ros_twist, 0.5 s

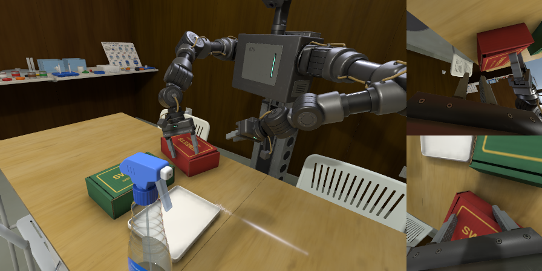R 584 111 71, -12 35 -93, 69 -64 -33, 80. L 426 187 133, 10 -82 -56, 91 -15 38, 24. Base. Camera 930 698 457, -53 -74 -42, -83 56 7

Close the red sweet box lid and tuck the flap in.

right_twist: {linear: {x: 0.000, y: 0.000, z: -0.005}, angular: {x: -0.11, y: -0.02, z: 0.02}}
right_gripper: {position: 0.080}
left_twist: {linear: {x: 0.025, y: 0.121, z: 0.061}, angular: {x: 0.25, y: 0.66, z: 0.43}}
left_gripper: {position: 0.024}
cmd_vel: {linear: {x: 0.000, y: 0.000}, angular: {z: 0.000}}
